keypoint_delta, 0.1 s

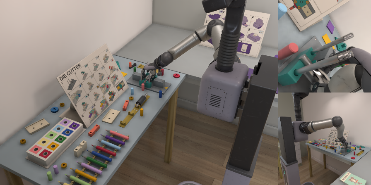R 55 958 1464, -3 99 15, -89 -10 45, 23, tips 12 21 104, 19 57 105, 5 57 105, -8 36 47. Base. Camera 1007, 0 59 81, 100 0 0

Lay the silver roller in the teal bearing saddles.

R500503500487498506513501493t501516496i500491498m500493497r500500500 B500500500
